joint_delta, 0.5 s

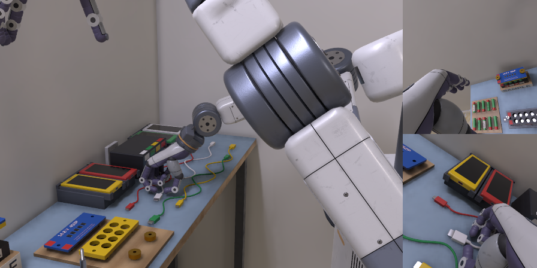R joints 29 118 -47 112 107 -30 21, 426 -525 803, 5 19 -98, 96 -27 0, 6, tips 18 32 106, 18 63 107, 6 43 75, -10 40 66, -21 39 59. L joints 143 -14 -85 20 94 -105 35, 529 -50 1260, 0 0 -100, -100 0 0, 96, tips 15 12 123, 21 -106 124, 4 -106 125, -13 -107 122, -28 -104 102. Torso joints 466. Base. Camera 364 593 1337, -3 -95 -32, -100 4 0

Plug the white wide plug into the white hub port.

R490492492500484516509499t500502500i499498501m500500500r500500499l500499500 L500494499488499500494500 B500500500
